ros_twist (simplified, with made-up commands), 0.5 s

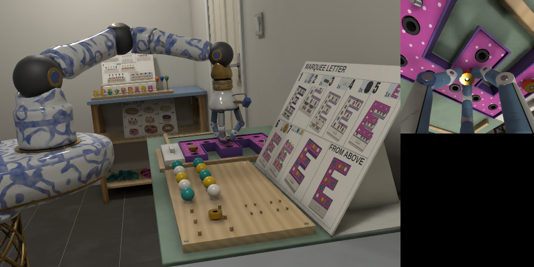R 556 -77 28, 0 0 -100, -95 32 0, 19, tips 0 -17 145, 14 8 145, -16 9 146. Base. Camera -128 -1035 304, 51 83 -21, 84 -54 -7

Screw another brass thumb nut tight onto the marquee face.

twist: {linear: {x: 0.000, y: 0.000, z: 0.002}, angular: {x: 0.00, y: 0.00, z: -0.67}}
gripper: {position: 0.020}
thumb: {thumb_x: 0.000, thumb_y: -0.032, thumb_z: 0.016}
index: {index_x: 0.043, index_y: 0.018, index_z: 0.024}
middle: {middle_x: -0.042, middle_y: 0.028, middle_z: 0.026}
cmd_vel: {linear: {x: 0.000, y: 0.000}, angular: {z: 0.000}}
